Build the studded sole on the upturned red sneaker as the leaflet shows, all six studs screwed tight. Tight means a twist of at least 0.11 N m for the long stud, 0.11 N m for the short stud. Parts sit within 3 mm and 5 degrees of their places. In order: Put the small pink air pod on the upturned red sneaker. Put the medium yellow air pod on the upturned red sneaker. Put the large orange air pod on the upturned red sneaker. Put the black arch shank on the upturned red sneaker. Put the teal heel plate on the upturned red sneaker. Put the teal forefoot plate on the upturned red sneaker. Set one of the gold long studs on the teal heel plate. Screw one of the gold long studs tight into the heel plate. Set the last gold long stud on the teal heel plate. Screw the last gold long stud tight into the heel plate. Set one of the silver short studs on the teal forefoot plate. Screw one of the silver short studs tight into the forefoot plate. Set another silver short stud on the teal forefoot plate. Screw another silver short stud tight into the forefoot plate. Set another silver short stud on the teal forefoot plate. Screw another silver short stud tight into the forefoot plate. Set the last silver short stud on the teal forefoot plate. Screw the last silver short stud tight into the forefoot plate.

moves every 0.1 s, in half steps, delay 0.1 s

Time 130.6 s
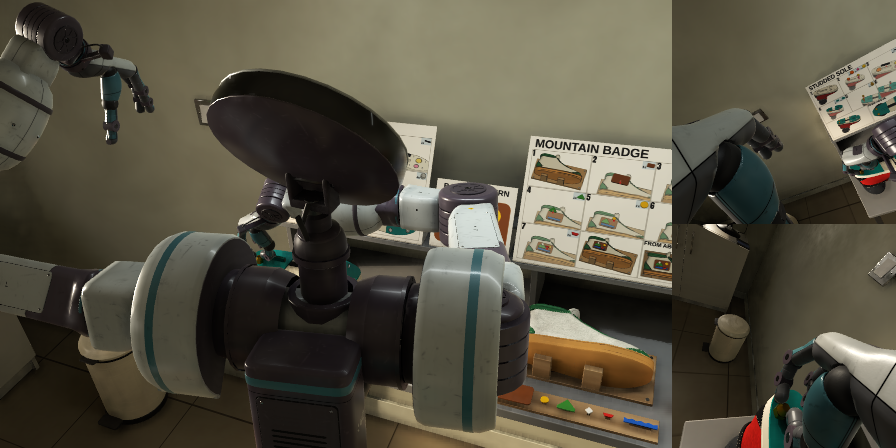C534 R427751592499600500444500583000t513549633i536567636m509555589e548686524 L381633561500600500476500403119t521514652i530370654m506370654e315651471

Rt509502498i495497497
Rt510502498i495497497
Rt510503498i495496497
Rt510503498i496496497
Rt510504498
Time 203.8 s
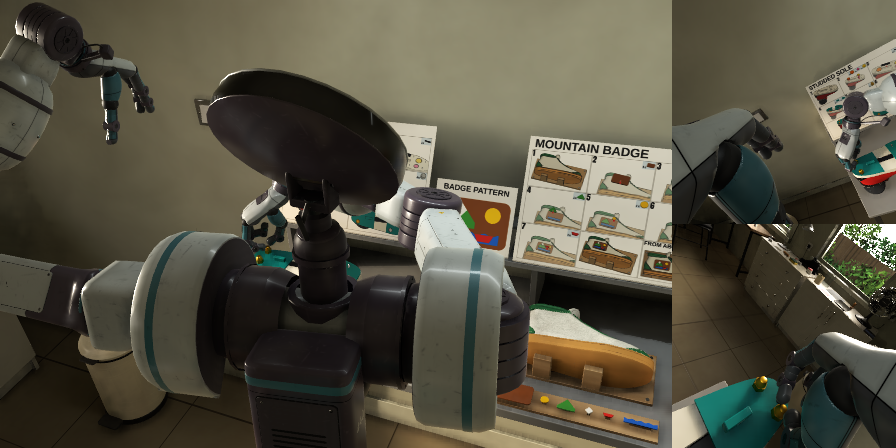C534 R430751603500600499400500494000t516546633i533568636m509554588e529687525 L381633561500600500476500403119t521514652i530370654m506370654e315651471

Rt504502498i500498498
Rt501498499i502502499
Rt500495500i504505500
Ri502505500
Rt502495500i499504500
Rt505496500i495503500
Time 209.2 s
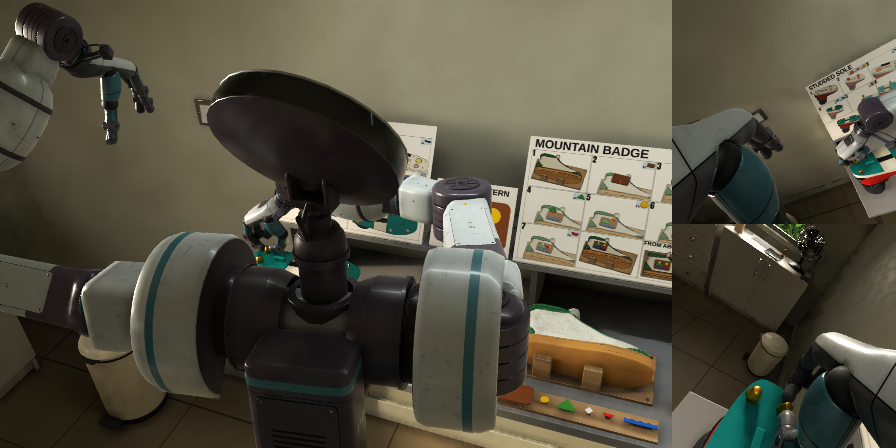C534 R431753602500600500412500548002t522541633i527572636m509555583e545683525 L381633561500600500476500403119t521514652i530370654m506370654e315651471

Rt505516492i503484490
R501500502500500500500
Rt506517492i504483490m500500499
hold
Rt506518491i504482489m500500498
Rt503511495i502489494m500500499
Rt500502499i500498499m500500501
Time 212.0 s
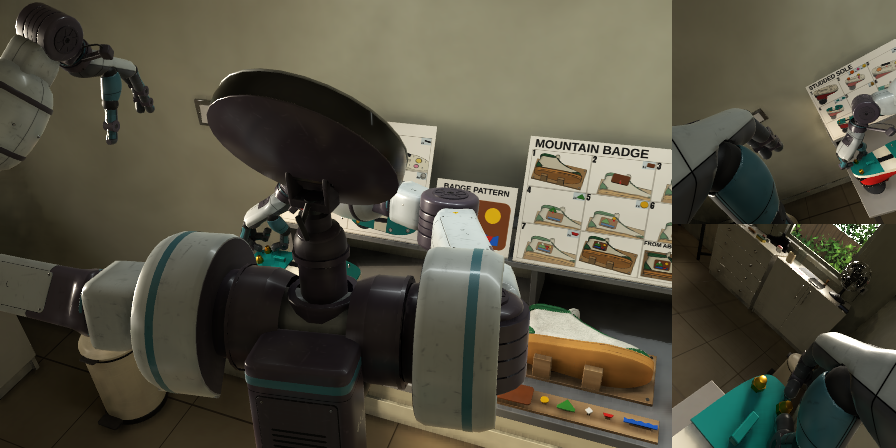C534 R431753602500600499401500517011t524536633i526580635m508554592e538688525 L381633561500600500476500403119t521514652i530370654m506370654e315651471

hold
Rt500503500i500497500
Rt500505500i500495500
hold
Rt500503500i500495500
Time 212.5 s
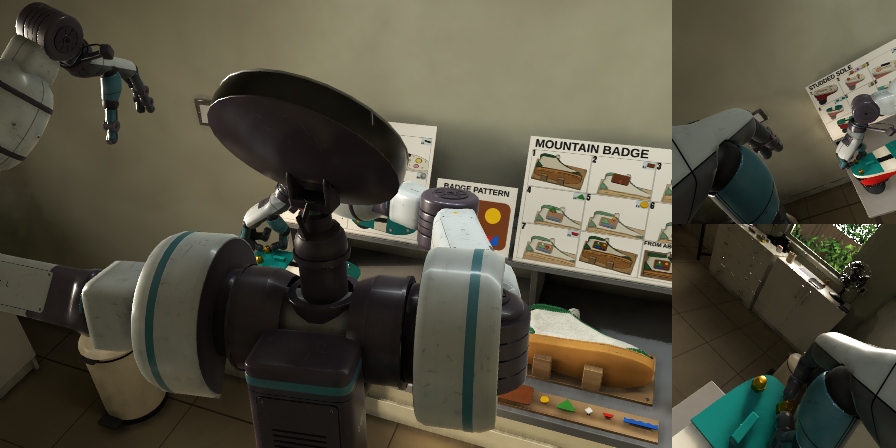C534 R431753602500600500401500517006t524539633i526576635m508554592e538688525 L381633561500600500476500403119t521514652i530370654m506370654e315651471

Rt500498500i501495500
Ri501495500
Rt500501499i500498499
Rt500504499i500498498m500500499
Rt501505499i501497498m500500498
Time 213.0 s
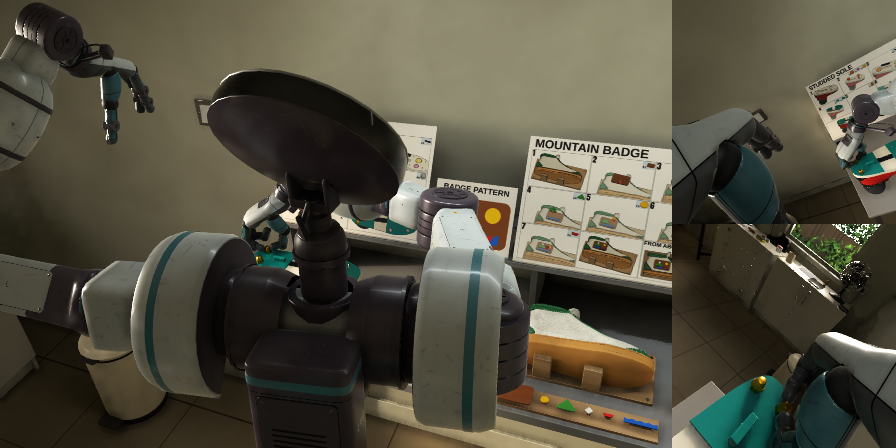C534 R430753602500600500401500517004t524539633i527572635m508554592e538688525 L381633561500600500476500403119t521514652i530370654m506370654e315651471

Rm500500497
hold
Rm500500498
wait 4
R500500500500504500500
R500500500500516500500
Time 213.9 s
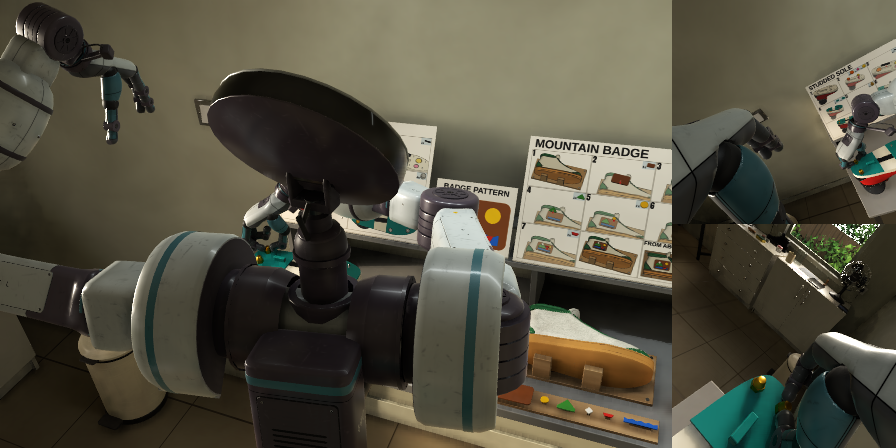C534 R431753603500600500401500517003t524540633i527572635m508555589e538688525 L381633561500600500476500403119t521514652i530370654m506370654e315651471

R502500499500526500500e526484502
R502500499502530499500
R502500499502532499500
R502502499500532500500
R503502501501526502500t501505498i500495499m500500499
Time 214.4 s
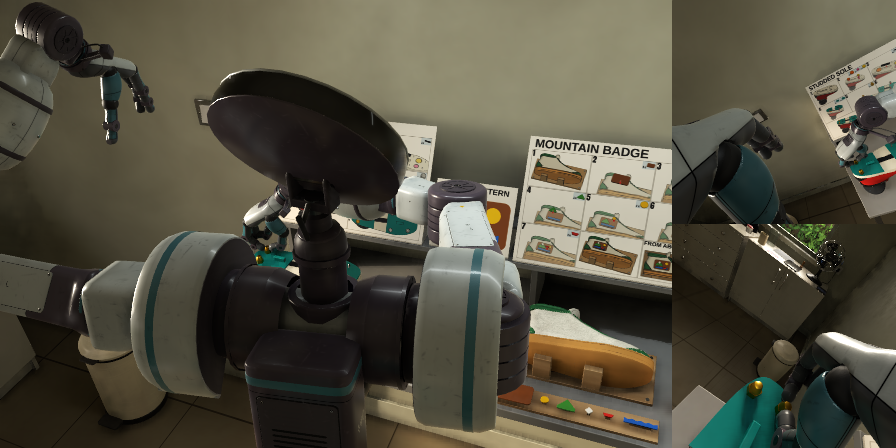C534 R431753602501600500408501539003t524540633i528572635m508555589e543684525 L381633561500600500476500403119t521514652i530370654m506370654e315651471

R503502501501514502500t501506497i500495498
Ri500494497m500500498
Rt502507497i501493497
hold
Rt501505498i501495498
Rt500501500i500499500m500500501
Rt500499500i500501500
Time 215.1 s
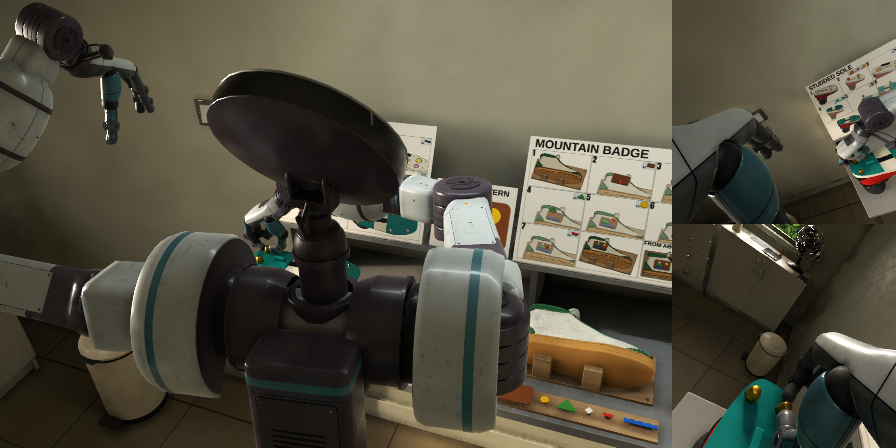C534 R431753602500600500413500549003t523541633i527572636m508555587e545683525 L381633561500600500476500403119t521514652i530370654m506370654e315651471

hold
Rt500498500i500502500
Rt500498500
Rt500495500i499505500
Rt500497500
Rt500499500i499504500m500500502
Rt501501500m500500504
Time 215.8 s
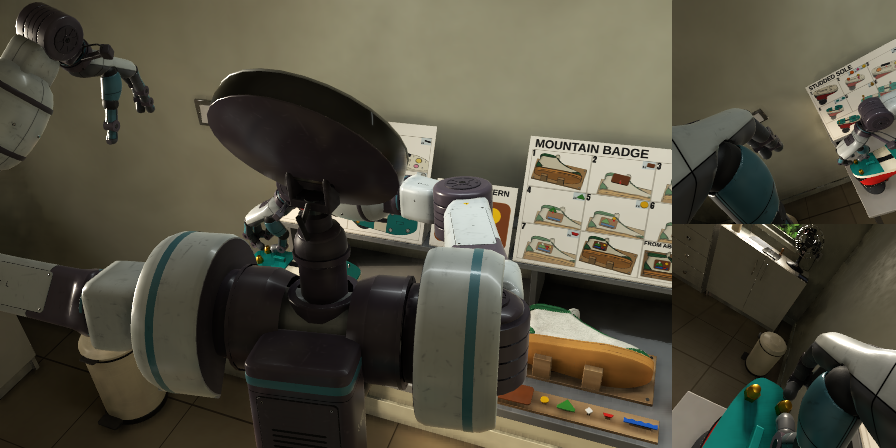C534 R431753603500600500413500549010t523536633i526577636m508555588e546683525 L381633561500600500476500403119t521514652i530370654m506370654e315651471

Rm500500504
hold
Rm500500502
hold
hold
R497500499499474498500t500499500i500501499
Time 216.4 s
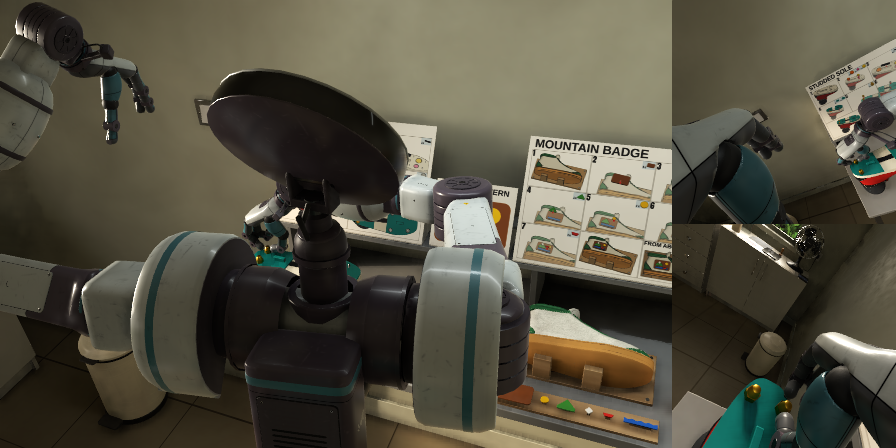C534 R431753603500600500413500549009t524537633i526579636m508554593e545683525 L381633561500600500476500403119t521514652i530370654m506370654e315651471

R497500499499450498500
R497500499500438500500
R498500501500434500500
R497500499497430499500
R496500497497428499500e387484502
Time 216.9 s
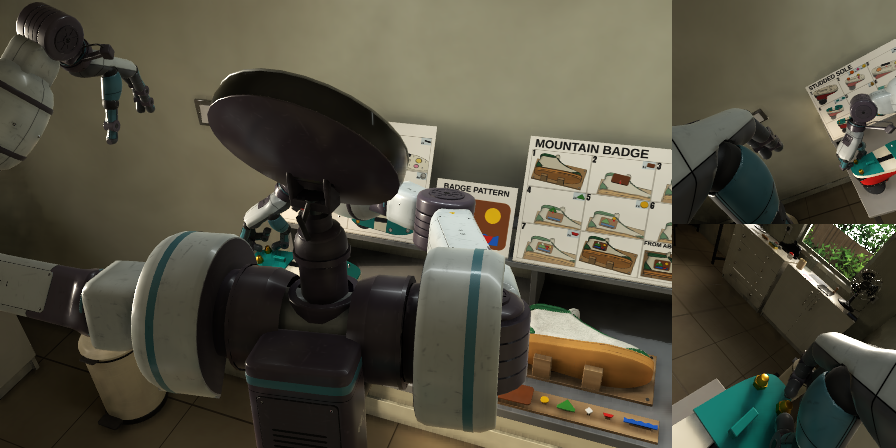C534 R431753602500600500400500502011t524536633i526580635m508554593e536688525 L381633561500600500476500403119t521514652i530370654m506370654e315651471

R495500496499442498500
R496498497499472498500
hold
hold
R503500501
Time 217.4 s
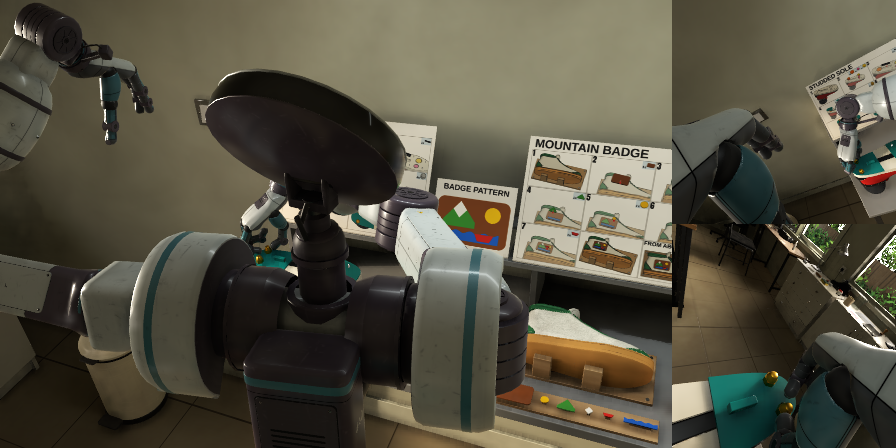C534 R430753602500600500405500470011t524536633i526580635m508554593e518686525 L381633561500600500476500403119t521514652i530370654m506370654e315651471

hold
Rt500502500i500499500
Rt500505500i500496500
hold
Ri501495500
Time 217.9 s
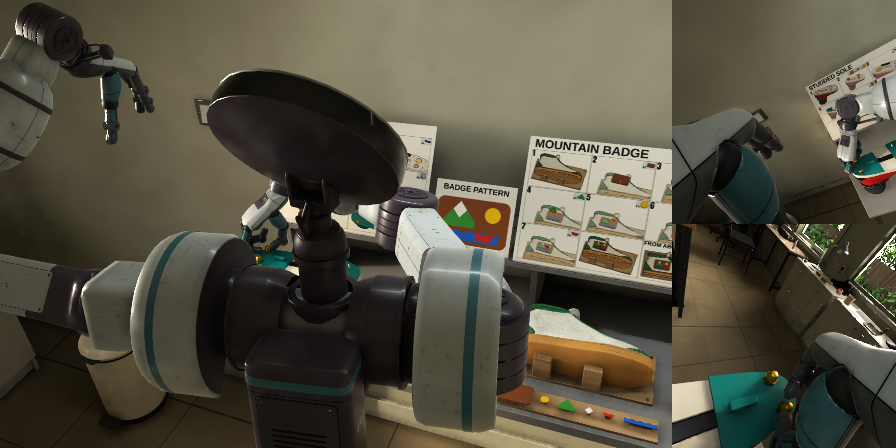C534 R430753602500600500405500470007t524539633i526578635m508554593e518685525 L381633561500600500476500403119t521514652i530370654m506370654e315651471

Rt500498500i500495500
Rt500497500
Ri500495500
Rt500503499i500499499
Rt501509496i501494496m500500497
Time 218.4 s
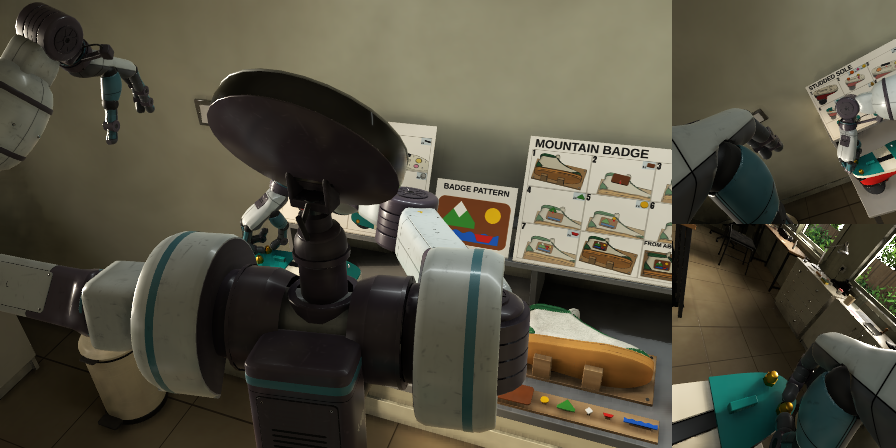C534 R430753602500600500405500470006t524537633i527572636m508554593e518685525 L381633561500600500476500403119t521514652i530370654m506370654e315651471

Rt502516494i503488493m500499496
Rt502519491i503484490
Ri503483490m500500496
Rt503519491i504481490m500500496
Rm500500496
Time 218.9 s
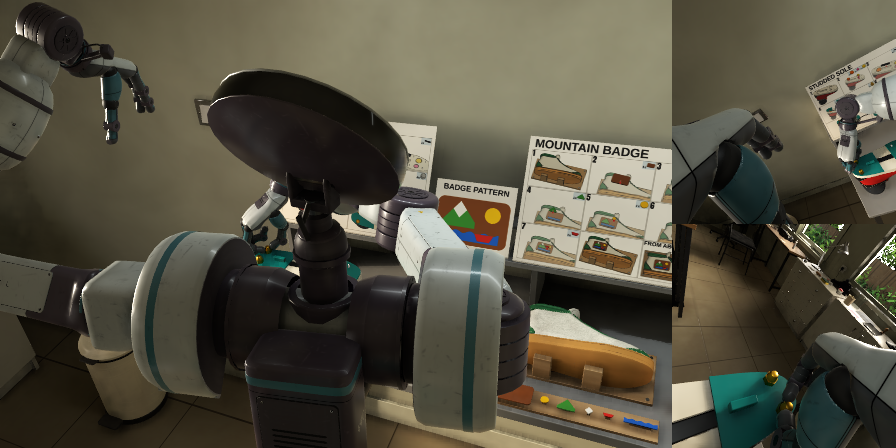C534 R430753602500600500405500470003t524540633i527573635m509554588e518685525 L381633561500600500476500403119t521514652i530370654m506370654e315651471

Ri504481489m500500496
Rm500500496
hold
R501502502500504500500m500500497
R501502502500508500500
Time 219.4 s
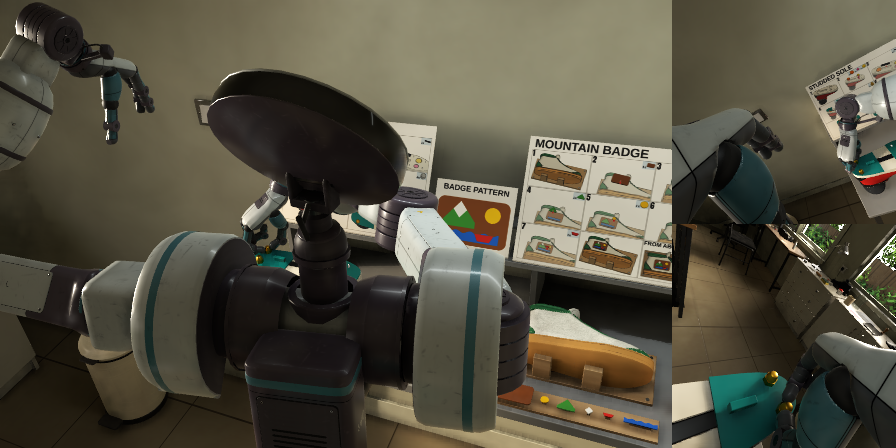C534 R430753602500600499405500470003t524540633i527573636m509554582e517685525 L381633561500600500476500403119t521514652i530370654m506370654e315651471

R501502502500510500500m500501498
R501502502500512500500
R501502502500512500500m500502499
R501502502500512500500
R501502502500512500500
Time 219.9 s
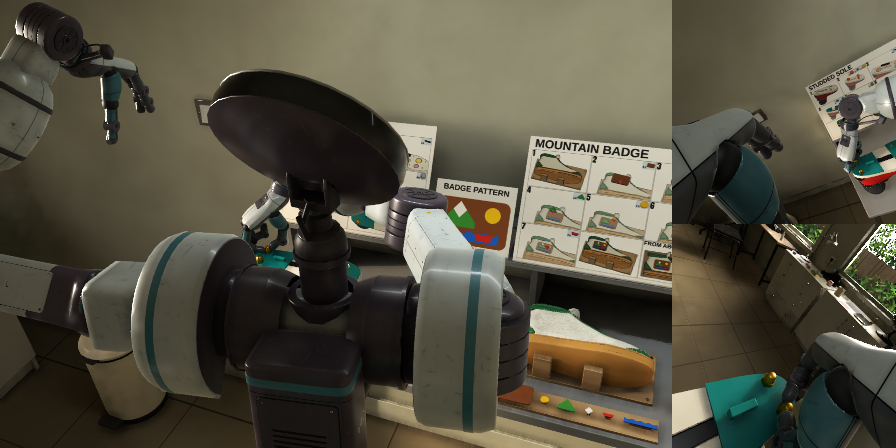C534 R430753602501600499402501479004t522540634i527573636m509556579e522686525 L381633561500600500476500403119t521514652i530370654m506370654e315651471

R501502502501510502500
R501502502501510502500
R501502502500512500500
R501502502500512500500
R500502504501512502500
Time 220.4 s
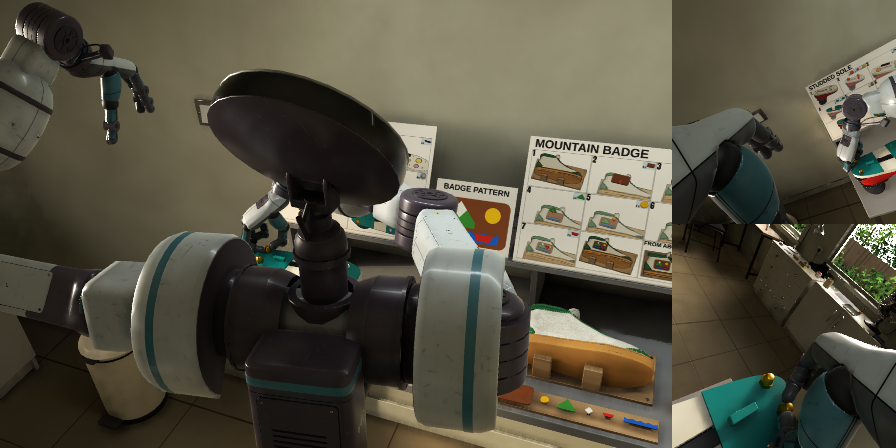C534 R430753602501600500401501489004t521540634i527573636m509556579e527687525 L381633561500600500476500403119t521514652i530370654m506370654e315651471

R502502504501520502500
R502502504500528500500e539496501
R502502504500532500500
R502502504500532500500
R504502503501532502500t507520490
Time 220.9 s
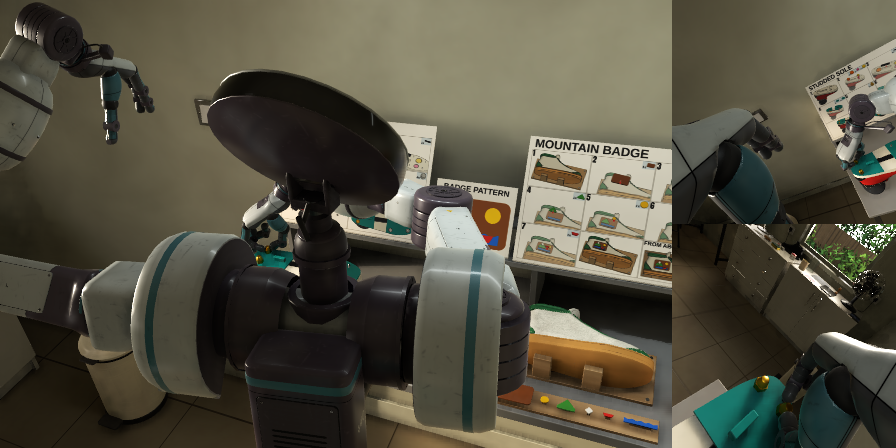C534 R430753602501600500401501510004t520540634i527572635m509556579e535687525 L381633561500600500476500403119t521514652i530370654m506370654e315651471

R503502501501532502500
R503502501500532500500
R502502499500532500500t508520490i504484491e526478502
R504502498501532502500
R504502498501530502500
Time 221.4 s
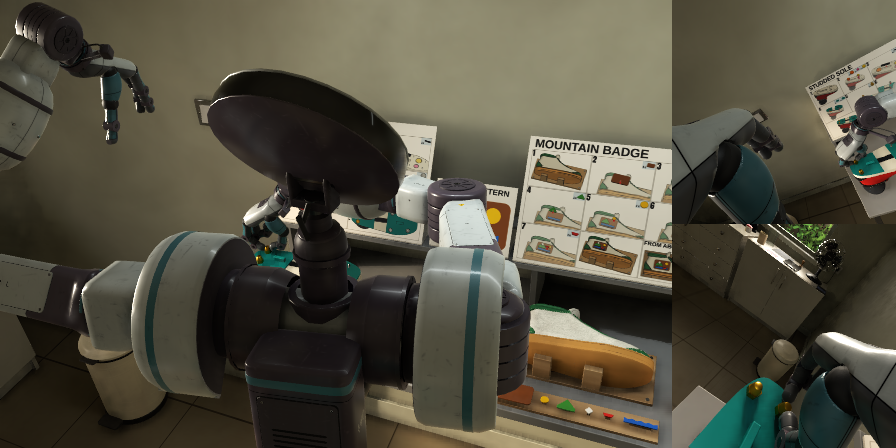C534 R431753603501600500408501539003t520541634i527572635m509556579e543684526 L381633561500600500476500403119t521514652i530370654m506370654e315651471

R502502499500520500500
hold
hold
hold
R500500500500500500500
hold
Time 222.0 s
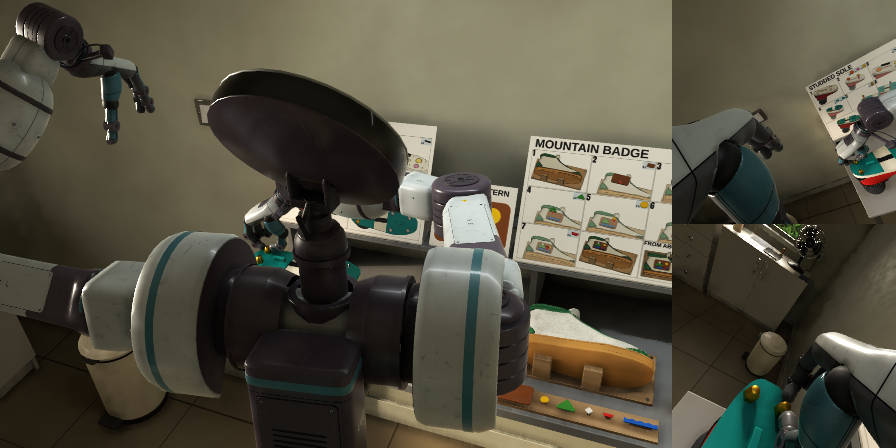C534 R431753603500600500413500549003t520541634i527572635m509556579e545681526 L381633561500600500476500403119t521514652i530370654m506370654e315651471

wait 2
Rt506512494i502490495
Rt501502499i500498499
Rt500499500i500501500
hold
Rt500498500i500502500
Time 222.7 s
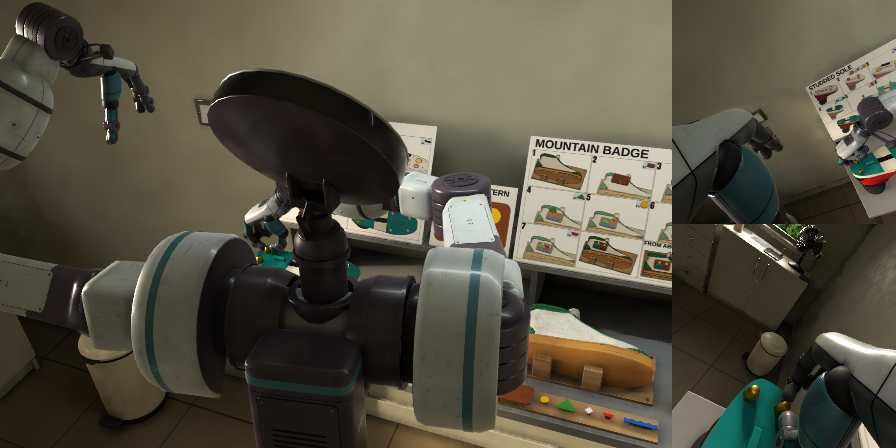C534 R431753603500600500413500549003t521541634i528572635m509556579e545681526 L381633561500600500476500403119t521514652i530370654m506370654e315651471

Rt500498500
Rt500496500i499505500m500500501
Rt502497500i499506500m500499506
Rt503498500m500500507
Rm500500507
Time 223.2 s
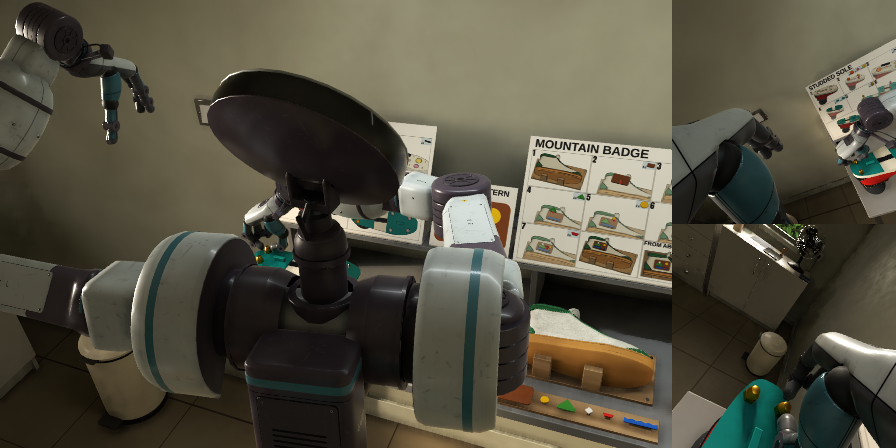C534 R431753603500600500413500549010t522537634i527578635m509555583e545681526 L381633561500600500476500403119t521514652i530370654m506370654e315651471

Rt502500500m500500507
Rm500499506
Rm500499505
Rt500501500
hold
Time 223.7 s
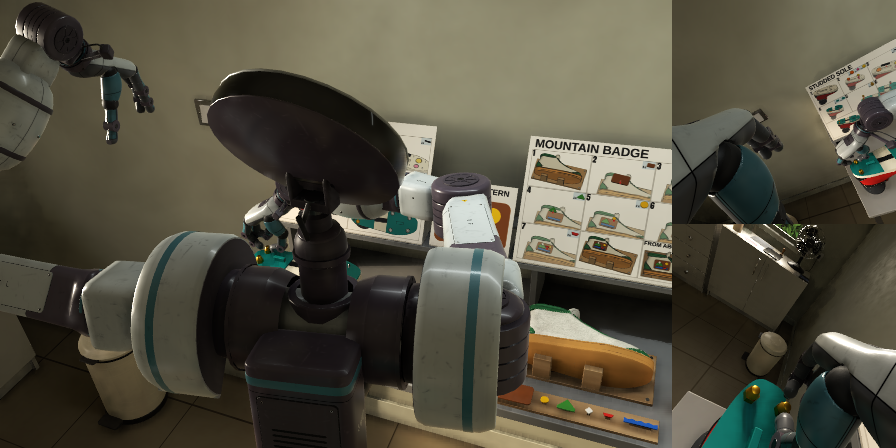C534 R431753603500600500413500549010t524537634i527579635m509554593e545681526 L381633561500600500476500403119t521514652i530370654m506370654e315651471

R502498504t500497500i499503500
R508494511
R521488523504502498500
R544484535505500497500
R571488534507498496500
R598508517507498496500e574496489
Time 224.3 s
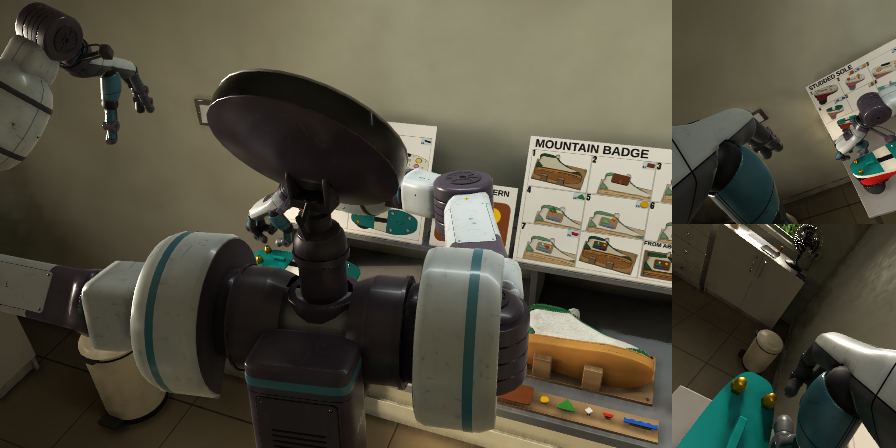C534 R436750607502600502413501549014t524534634i526582635m509554593e547680526 L381633561500600500476500403119t521514652i530370654m506370654e315651471

R612524496509498495500e597500481
R617532482509496495500e606508472
R613536473507496496500e602512465
R610542467507496496500e597512461
R605546463507496496500e595514457
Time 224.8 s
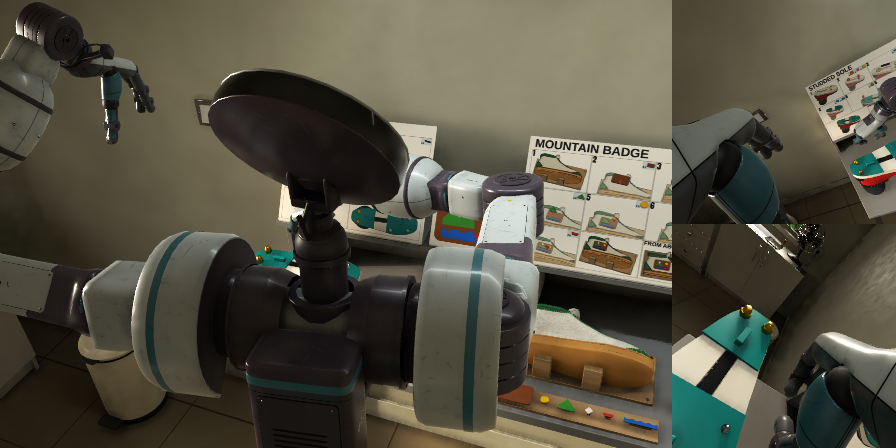C534 R465756607506599510412500547014t524534634i526582635m509554593e571681520 L381633561500600500476501403119t521514652i530370654m506370654e315652471

R605546463507498496500e590516456
R602552465507498496500e583518452
R600556471507498496500e573518451
R589570475506500494500
R560588488510504493500
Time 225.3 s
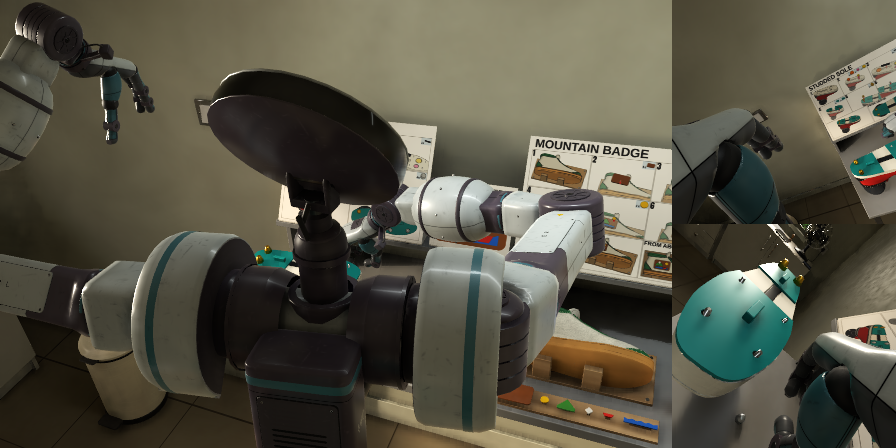C534 R493770598509598518410500544014t524534634i526582635m509554593e595685507 L381633561501600500476501403119t521514652i530370654m506370654e315652471

R518600504511508494500
R475594525505510497500
R448576538500508500500e427544529
R439552533495500503500e425524534
R448534522493496504500
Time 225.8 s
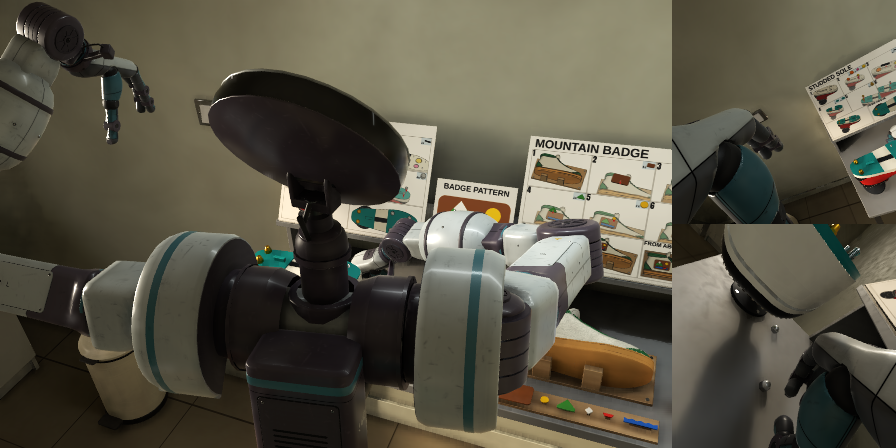C534 R496793600513597522413500550014t524534634i526582635m509554593e590699505 L381633561500600500476500403119t521514652i530370654m506370654e315651471

R465516510495496503500
R482506505496496502500
hold
R498502501
hold
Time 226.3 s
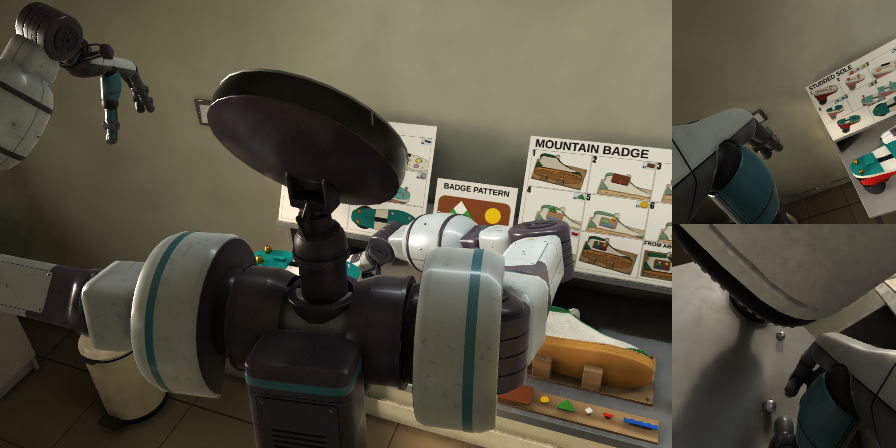C534 R488798603510598518412500547014t524534634i526582635m509554593e581701509 L381633561500600500476500403119t521514652i530370654m506370654e315651471

hold
R496514497
R492528493
R492534493
R493528499
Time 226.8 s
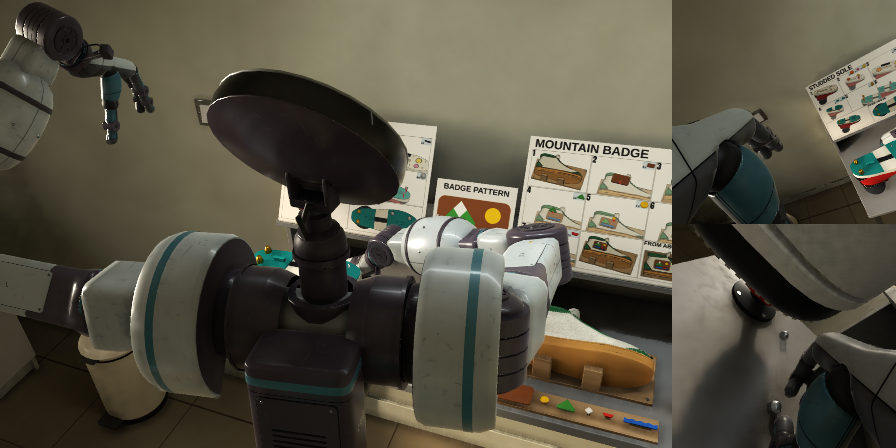C534 R487801603510598518412500547014t524534634i526582635m509554593e579703509 L381633561500600500476500403119t521514652i530370654m506370654e315651471

R496516500
hold
hold
hold
hold
Rt500504499i500497500
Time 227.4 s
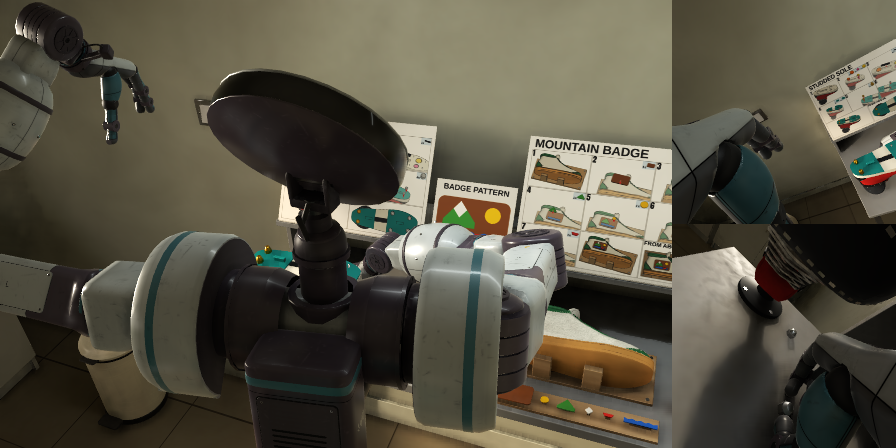C534 R486805602510598518412500547014t524534634i526582635m509554593e578706509 L381633561500600500476500403119t521514652i530370654m506370654e315651471

Rt500505499i501495500
Rt500505500
Ri501495500
Ri500496500
Rt500501500i500496501
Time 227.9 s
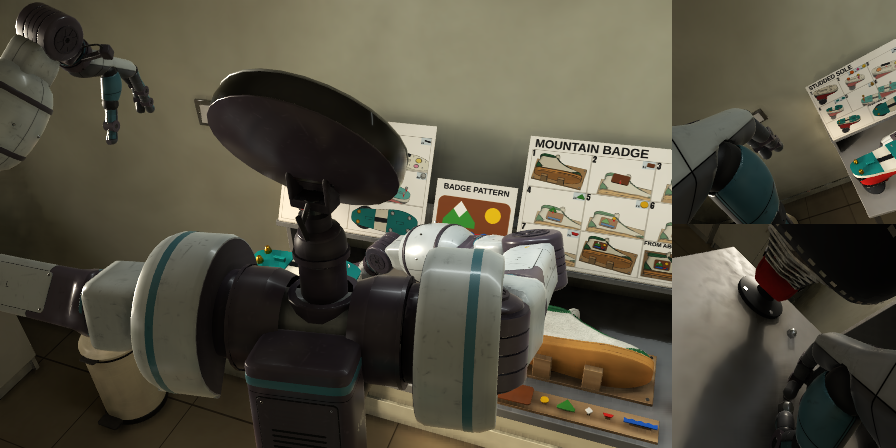C534 R486805602510598518412500547006t524539633i527576635m509554593e578706509 L381633561500600500476500403119t521514652i530370654m506370654e315651471

Rt500503500i500496501
Rt500500499i500500499
Rt500502498i500499498m500500498
Rt501504497i501497497m500499496
Ri501496499
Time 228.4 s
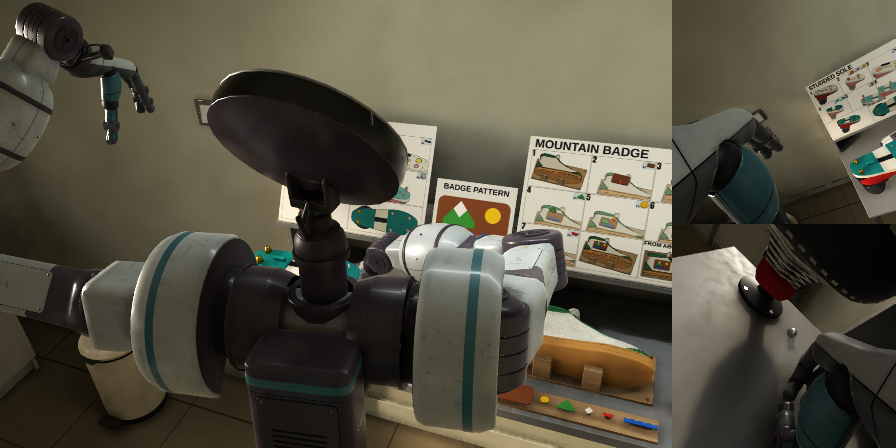C534 R486805602510598518412500547004t524540633i527574634m509555592e578706509 L381633561500600500476500403119t521514652i530370654m506370654e315651471

Rt501504499i501495499m500500496
Rm500500496
Rt500505499m500500496
Rm500500496
R504494500501502502500t501506498i501495498m500500496
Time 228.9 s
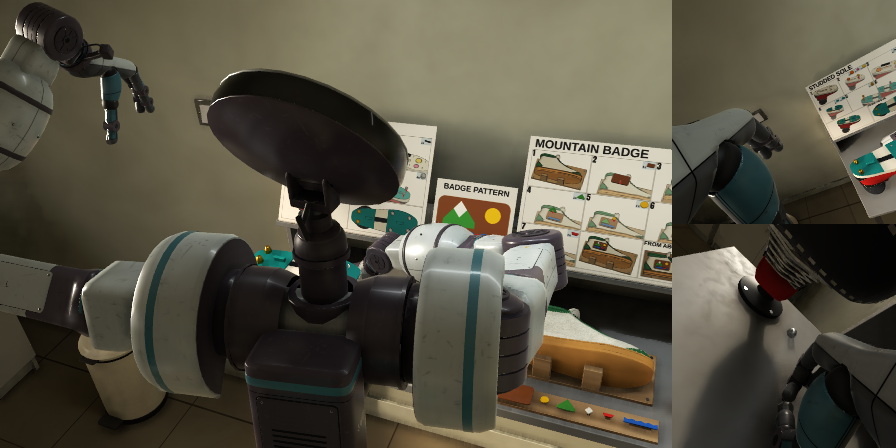C534 R486805602510598518412500547003t524541633i527573635m509554585e578706509 L381633561500600500476500403119t521514652i530370654m506370654e315651471

R512484500503504501500m500500496
R527466499504504498500e532474496
R543444495506506494500i500495498m500501497e551462493
R559428484506504494500e572456481
R568426465505498497500e586452469
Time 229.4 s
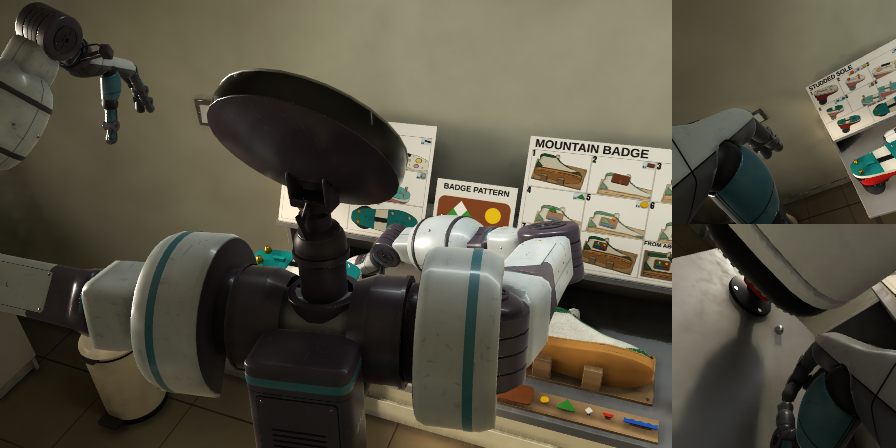C534 R493796602513597521414500550003t524541633i527573635m509555580e585701508 L381633561500600500476500403119t521514652i530370654m506370654e315651471

R556412465501494497500
R523398476495494498500
R483392489491496500500
R452398499491500500500e488442527
R430404502493502499500e468446538
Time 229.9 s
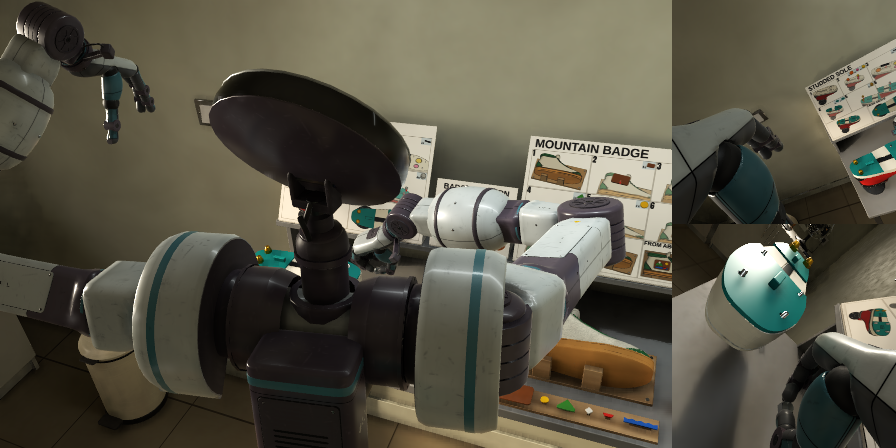C534 R500770595513597521412501547003t524541633i527573635m509555579e601686503 L382633561500600500476500403119t521514652i530370654m506370654e315651471

R421406505495502498500e456450540
R415416498495504498500e449458539
R412428489495504498500e446464539
R416454480495502498500e447476533
R426480477496502497500e453488526
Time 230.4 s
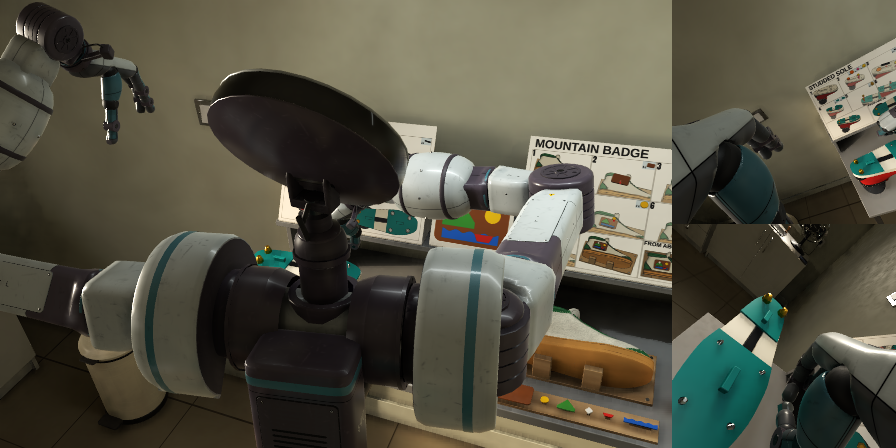C534 R478748594515598516413505550003t524541633i527573635m509555579e589674513 L381633561500600500476500403119t521514652i530370654m506370654e315651471

R446502480497502499500e464500517
R468514483
R488512491498500501500
hold
hold
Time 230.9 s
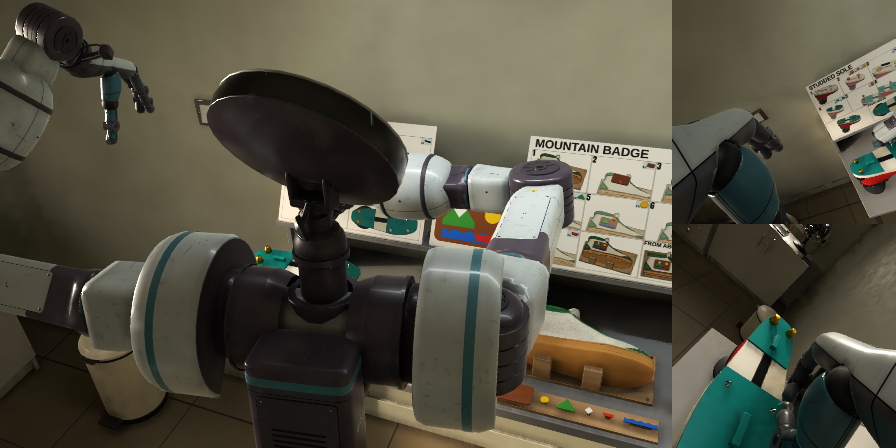C534 R468749590516598513414507551003t524541633i527573635m509555579e581674517 L381633561500600500476500403119t521514652i530370654m506370654e315651471

hold
hold
R499508498
R498514496
R498516496
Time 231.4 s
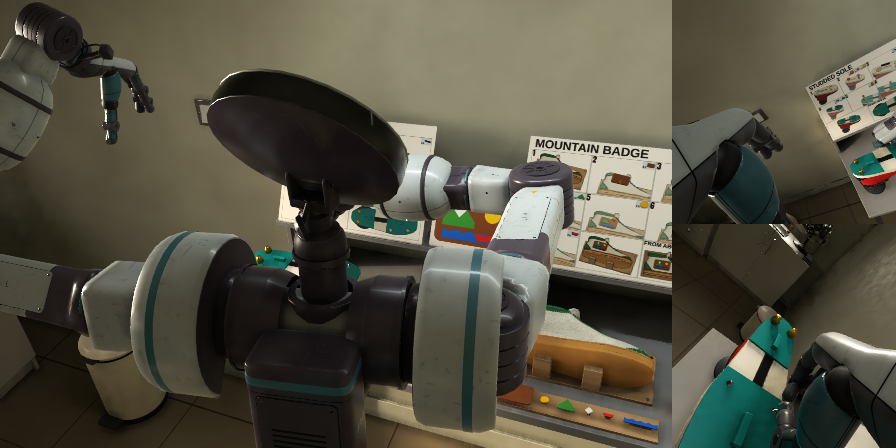C534 R467750589515598513414507550003t524541633i527573635m509555579e581674517 L381633561500600500476500403119t521514652i530370654m506370654e315651471

R500510500
R498506501
R498506501
R500504500
R504504498
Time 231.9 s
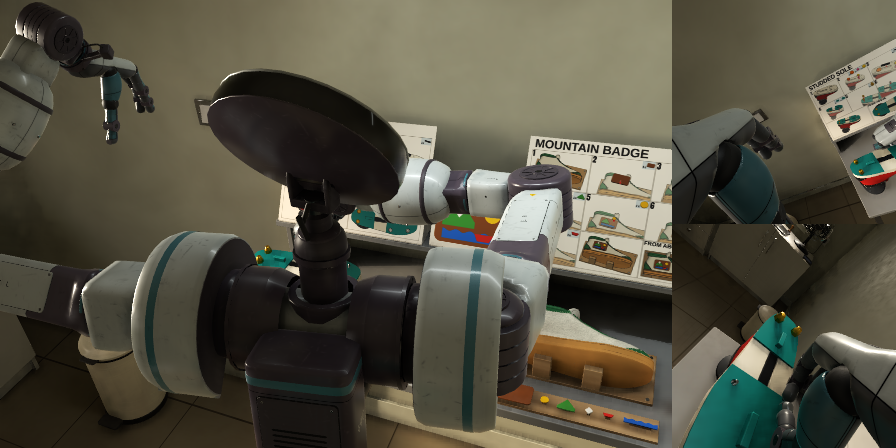C534 R467752589515598513414507550003t524541633i527573635m509555579e581676517 L381633561500600500476500403119t521514652i530370654m506370654e315651471

hold
R500506500
R500506500
R500504500
hold
